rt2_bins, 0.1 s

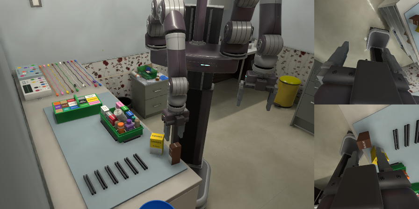R 462 2 147, -1 -1 -100, 62 -79 1, 49. L 378 280 298, -1 0 -100, 0 -100 0, 94. Base. Camera 1185 134 718, -83 -24 -50, -28 96 2

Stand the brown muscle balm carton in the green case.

0 129 129 128 128 127 129 121 128 128 128 128 128 128 0 128 128 128
